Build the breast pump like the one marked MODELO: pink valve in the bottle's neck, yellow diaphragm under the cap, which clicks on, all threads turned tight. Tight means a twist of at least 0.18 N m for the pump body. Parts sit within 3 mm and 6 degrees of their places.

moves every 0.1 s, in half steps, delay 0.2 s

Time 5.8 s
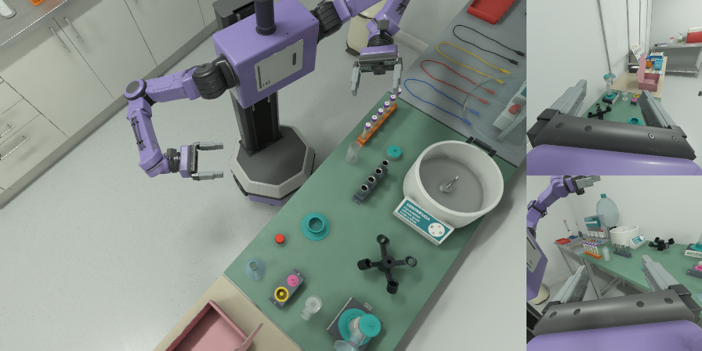C564 R451741381600507506506497400094e368750456 L560686399478507403408531523094e606697528

hold
R500496500 L500496500
R500484500e500484500 L500484500e500484500
R500468500e500466500 L500468500e500466500
R500448500e500450500 L500448500e500448500
R501434502e499440498 L501432502e498438501
R501430502e499438498 L501428502e498436501
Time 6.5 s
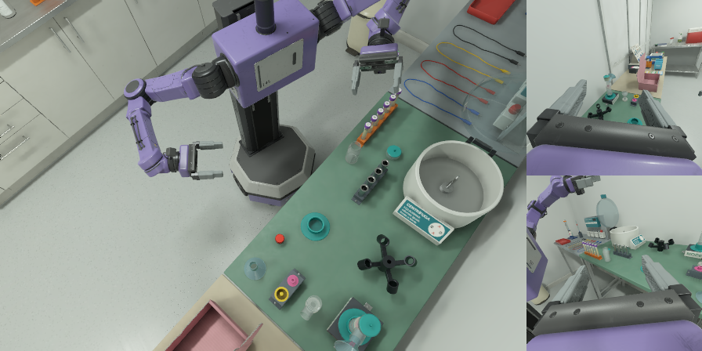C564 R451739381600507506506497400094e368748456 L560685399478507403408531523094e605695528

R501434502e499438498 L500432500e498438501
R500438500e500442500 L500440500e500440500
R500440500e500440500 L500442500e500440500
R500438500e500440500 L500440500e500440500
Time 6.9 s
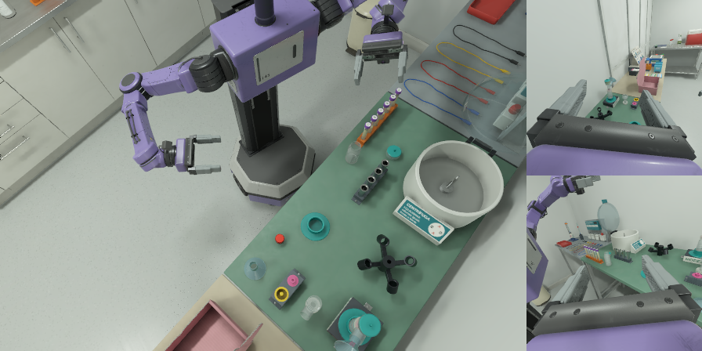C564 R451729381600507506506497400094e368739456 L560674399478507403408531523094e605686528

R500440500e500440500 L500440500e500440500
R500442500e500440500 L500440500e500442500
R500450500e501444502 L500450500e502446499
R500464500e501454502 L500464500e504458500
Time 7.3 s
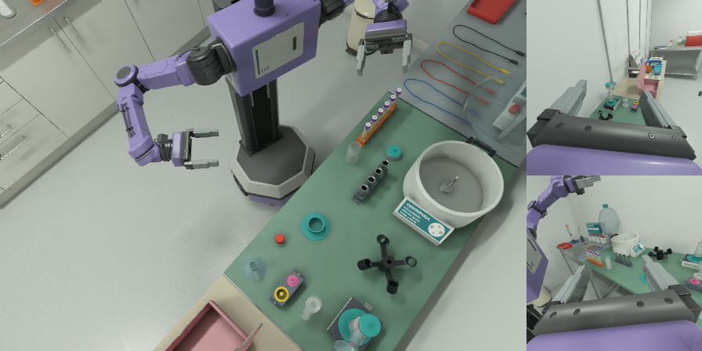C564 R451720381600507506506497400094e368730456 L560665399478507403408531523094e605677528

hold
R500492500
hold
hold
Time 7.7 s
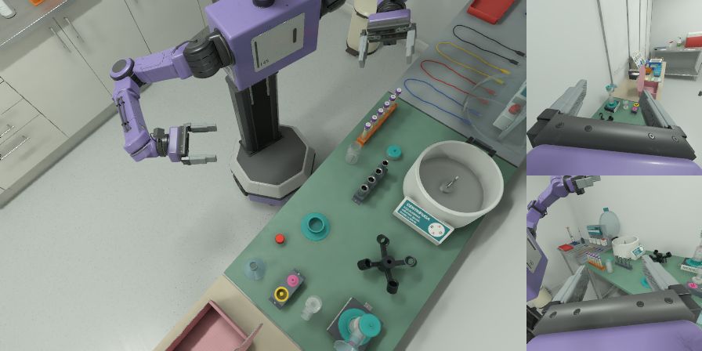C564 R451714381600507506506497400094e368723456 L559659399478507403408532523094e606669528

hold
R504496498499500498500
R512486493499500494500e497494488
R525474482500502489500e496490476
R541458469499504483500e494484461
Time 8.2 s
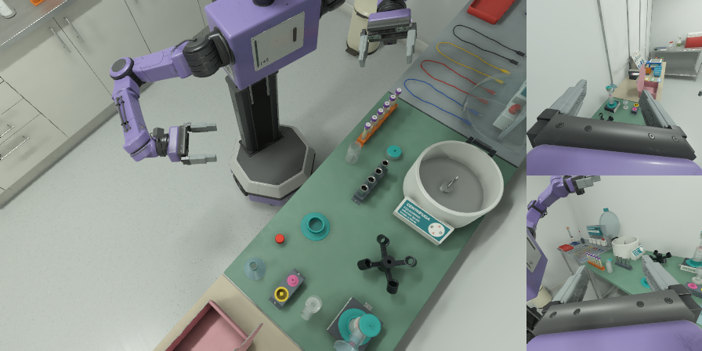C564 R451713381600507506506497400094e368722456 L559658399478507403408531523094e606669528

R555444456499506477500e496480441
R571434443499510472500e496470425
R585430430502514469500e500466410
R601434417504518470500e505456395
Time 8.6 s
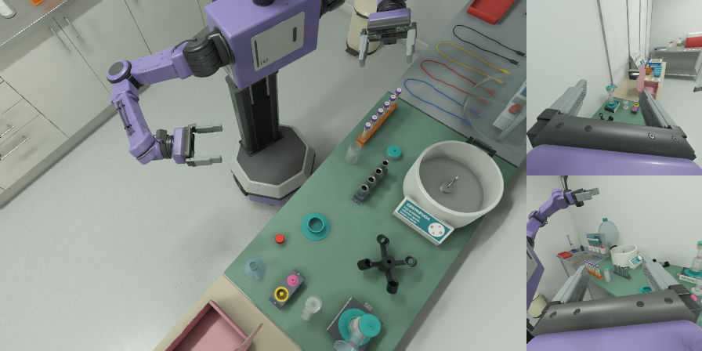C564 R457707377600498504504496400094e367720451 L559658399478507403408532523094e606669528

R615444408510524474500e515456384
R630464402514530483500e523452379
R642490401519534494500e536450373
R651524406523536507500e548446370
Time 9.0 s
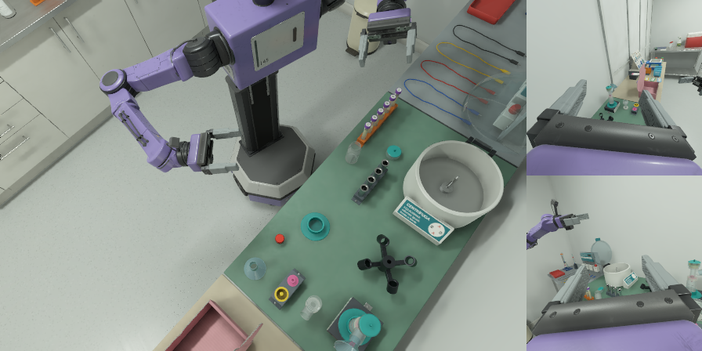C564 R472697364598482496495499400094e367714436 L559658399478507403408532523094e606669528

R658560416525536522500
R659596435528534538500
R655628461528530553500
R641654489526524565500e592456390
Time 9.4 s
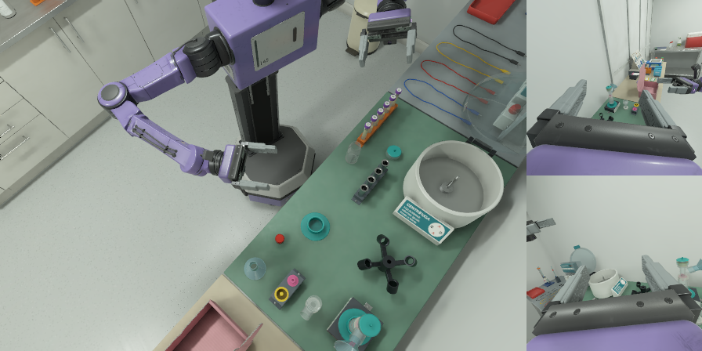C564 R495700350596486477478509403094e374706416 L559658399478507403408532523094e606669528

R623670516523518573500e601460401
R602680543522508580500e601466412
R578678564518500582500e598472424
R555664576517494578500e593472438
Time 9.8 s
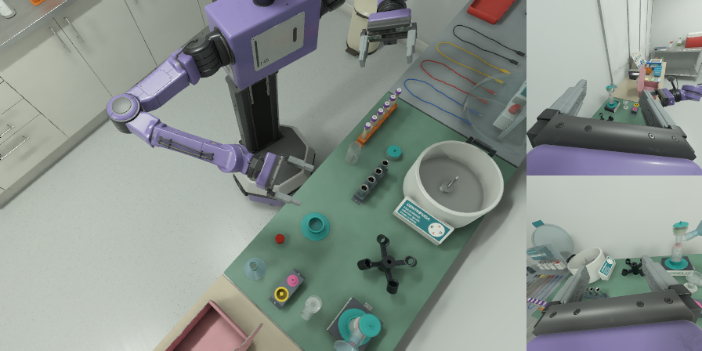C564 R517722348592521465463512408094e387699399 L560659399478507403408531523094e606669528

R535644581514490572500e589478448
R518620575512488562500e575482461
R506590565509488551500e560484472
R500566550508490538500e546490480
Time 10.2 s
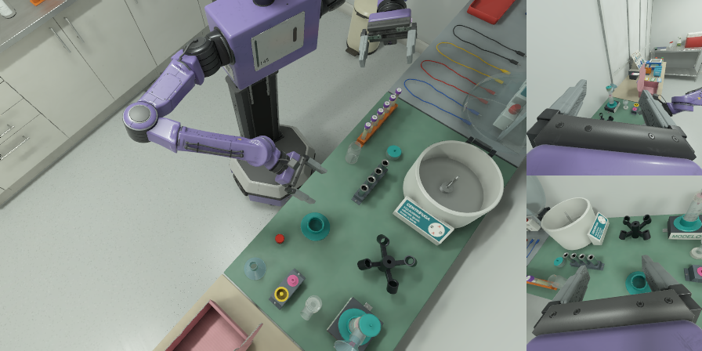C564 R526746358576557471461504408094e402695388 L560659399478507403408531523094e606669528

R499540533504492524500
hold
hold
hold
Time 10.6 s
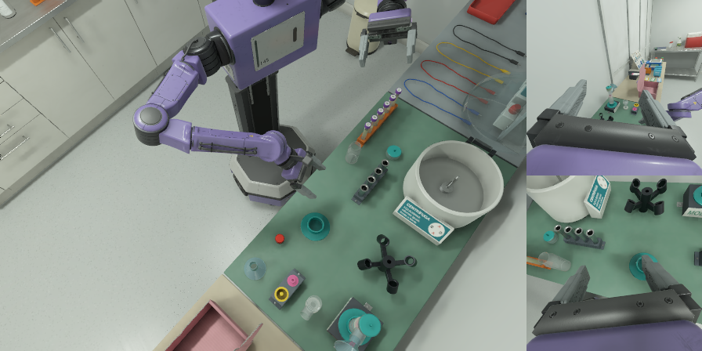C564 R526757366565573477466500406094e410693384 L560658399478507403408531523094e606669528

hold
hold
B500500497
B500500489
B500500479
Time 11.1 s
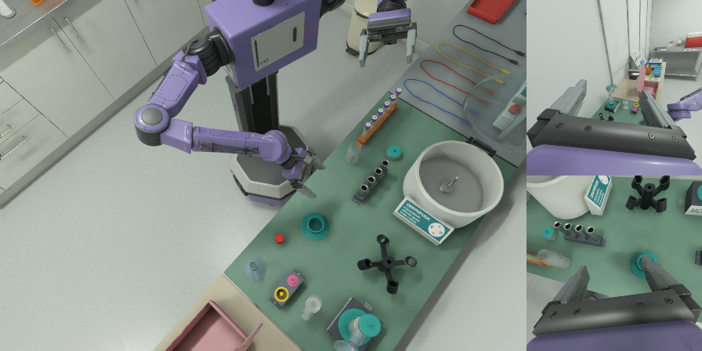C564 R526757366564574477467500406094e411693384 L559658399478507403408531523094e606669528

R497500499 B500500468
B500500459
R495500498500502500500 B500500450
L497500499 B500500443
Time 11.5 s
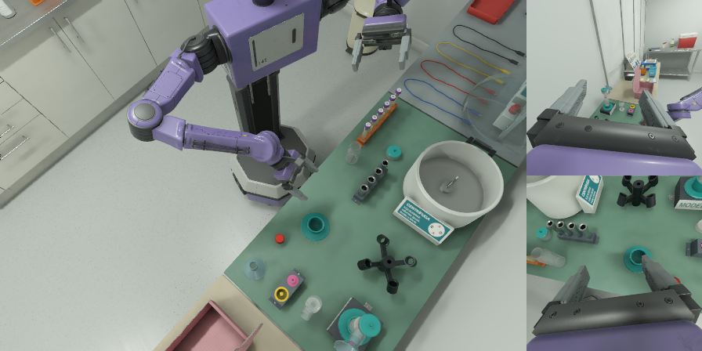C564 R518757364562574473460500408094e405693387 L553658394471507404410531529094e607669522

L497500499 B500500436
B500500430
R498500501 B500500424
B500500419
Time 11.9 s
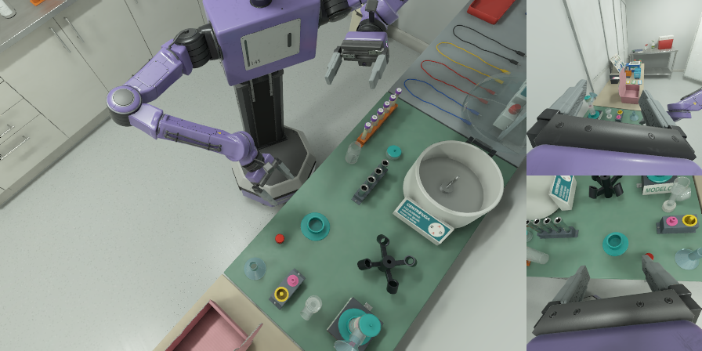C564 R494757359556574463445500416094e389693401 L535659384456507410416531544094e609669502

B500500416
L498498501 B500500414
B500500413
B500500412
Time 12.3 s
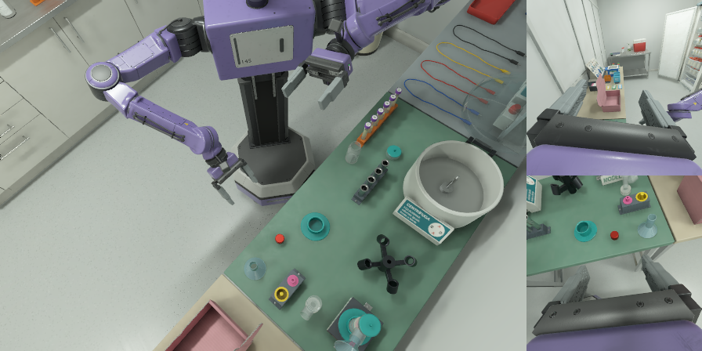C564 R462757360546574451427500431094e369693424 L507659374437507423428531562094e606669473

B500500413
B500500416
B500500420
L501500502 B500500424
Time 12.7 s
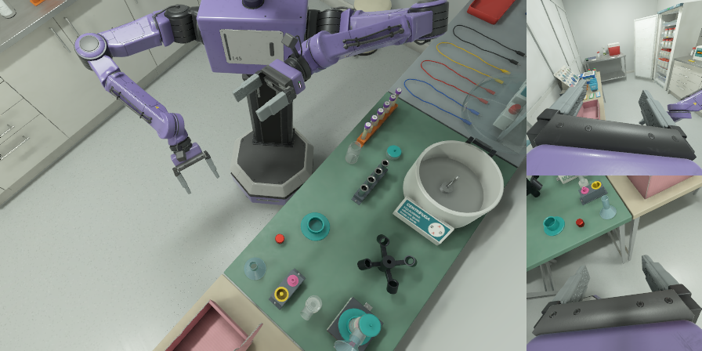C564 R428757368533574441413500451094e354693453 L475658371420507441445531578094e596669443

B500500430
B500500436
B500500444
B500500451
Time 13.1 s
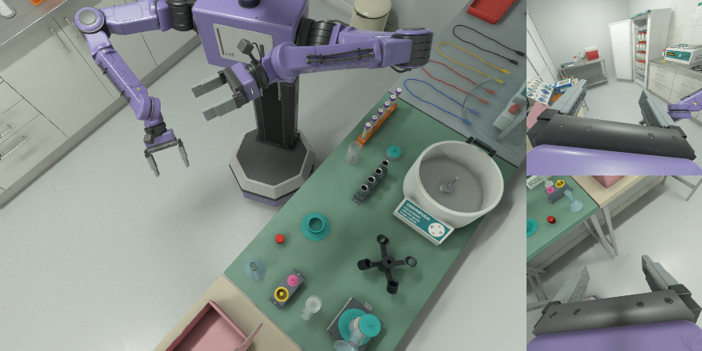C564 R402757382520574435405500470094e347693482 L449658375409507459463532587094e581669419

B500500460
R502498499 L504500498 B500500470
B500500480
R504498498 B500500489
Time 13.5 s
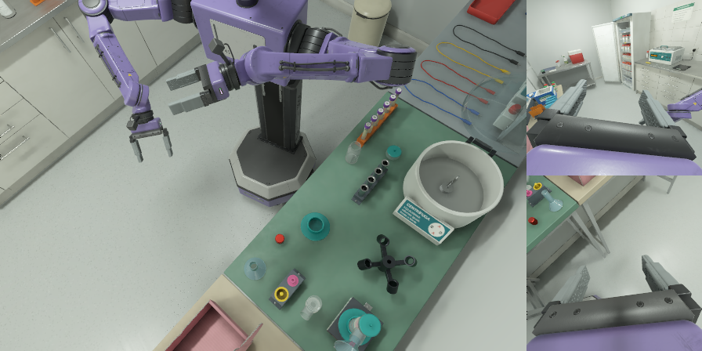C564 R387757394511574433401500483094e346693501 L432658381405507471475532591094e569669405

R505500496 L505500498 B504500496
B513500501
R501502497 L501500497 B527500502
B541500501
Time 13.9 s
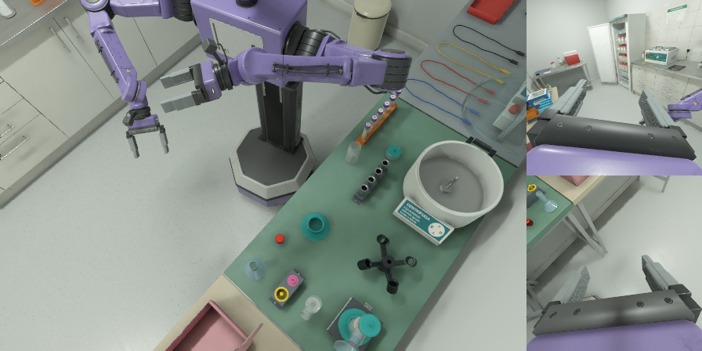C564 R385757396509573433401500486094e346693506 L429658382404507474477532592094e565669402

B552500501
B560500501
B565500502
B567500502
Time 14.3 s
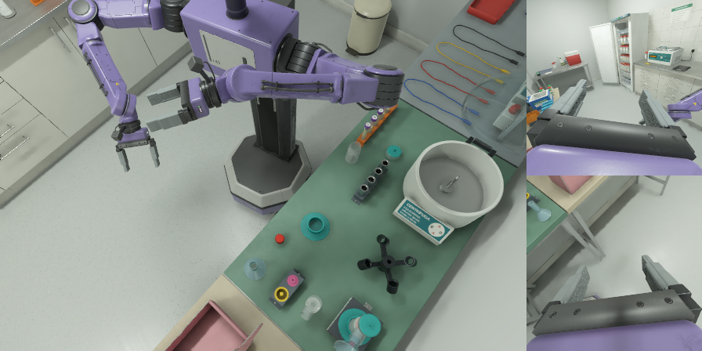C564 R376757380509574433401500486094e339693493 L421658366404507473477532592094e558669389

B565500502
B560500501
B552500501
B541500501
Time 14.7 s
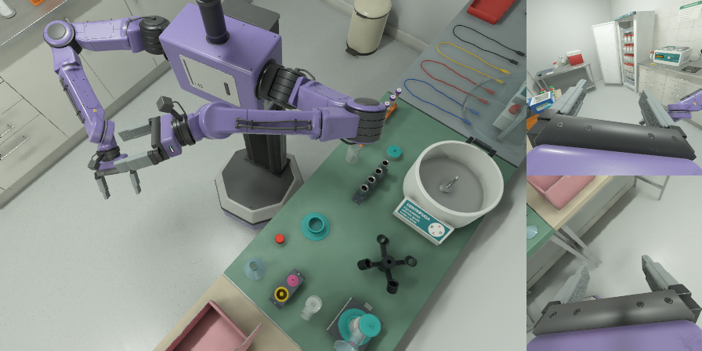C564 R364757356510574433401500485094e326693469 L408658342404507473477531592094e545669366

B529500501
B515500500
B504500502
B499500508
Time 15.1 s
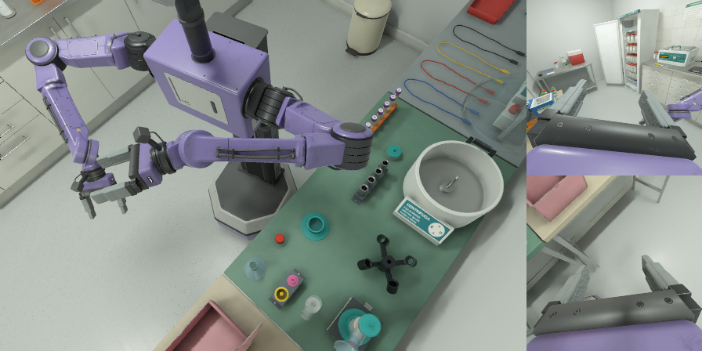C564 R356758342510574433401500485094e317693453 L401659328404507473476531592094e537669351

B499500516
B500500525
R499502494500498500500 L501504493 B500500533
B500500541
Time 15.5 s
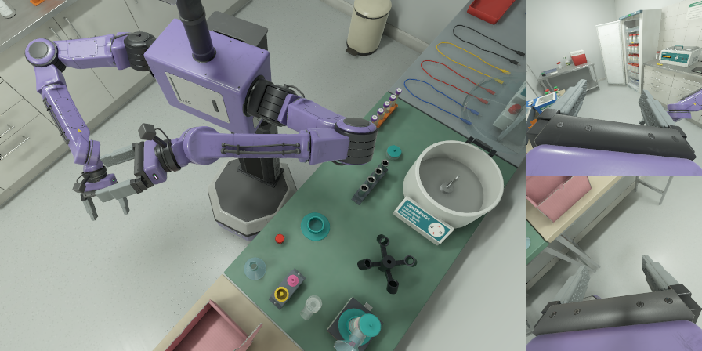C564 R359757340512573433402500482094e316693449 L405658328405507470474532591094e538669352

B500500548
B500500554
R503498501 L503498503 B500500561
B500500566
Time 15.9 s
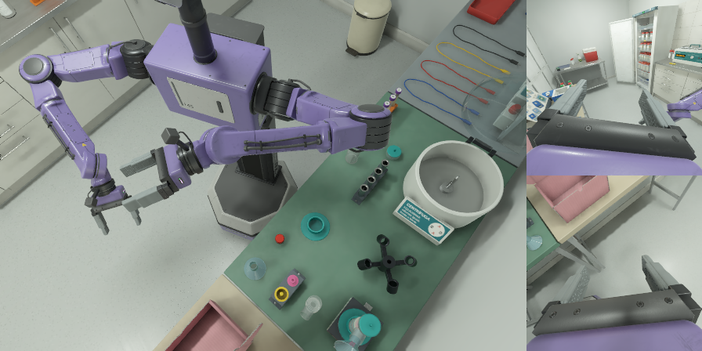C564 R373757329520573435405500470094e317693435 L419659323409507459463531587094e548669362

B500500572
R502500499 B500500576
L503498501 B500500581
R503498501 B500500584
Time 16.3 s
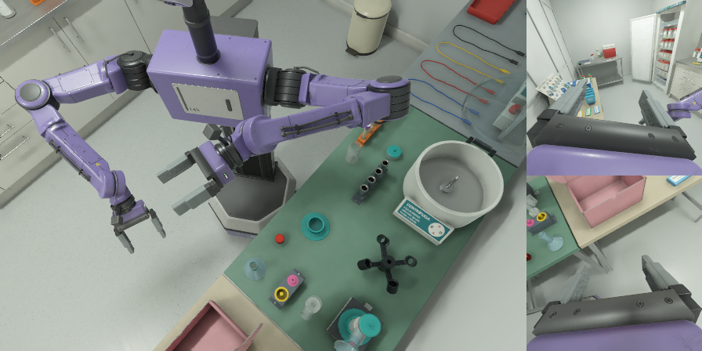C564 R396757316532573440412500452094e321693410 L443659319419507442447531579094e562669381

B500500586
B500500588
B500500589
B500500590
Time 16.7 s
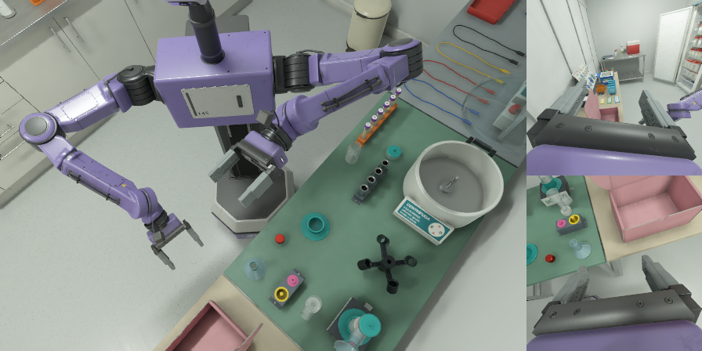C564 R429757307546574450426500433094e333693381 L474658321434507425430532564094e574669409

R501500502 L501500502 B500500589
B500500588
B500500586
B500500584
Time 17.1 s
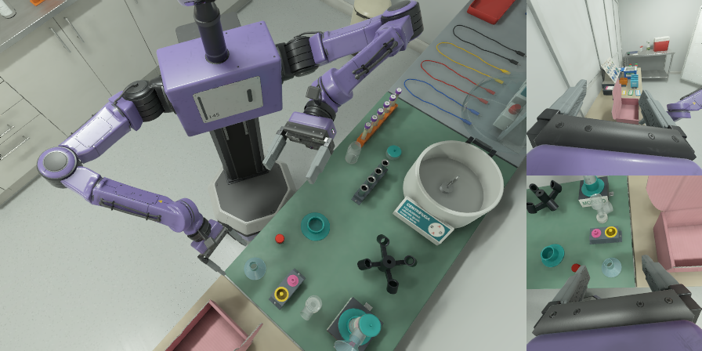C564 R464757306557574463445500416094e353693354 L505658331455507411416531544094e579669442

B500500580
B500500576
B500500571
B500500566
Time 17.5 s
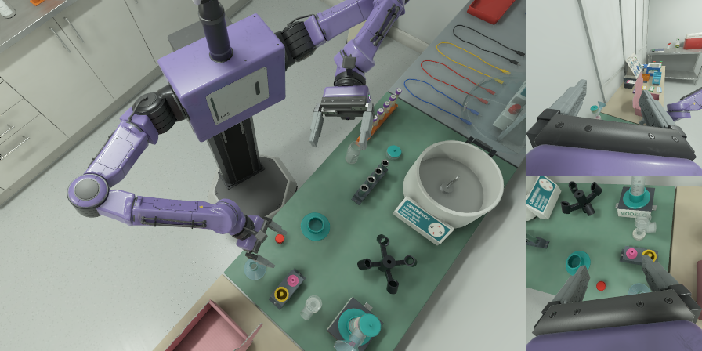C564 R497757314564574477466500406094e378693333 L530659347477507403408531524094e577669472

R497500499 B500500560
L497500499 B500500553
B500500546
B500500539
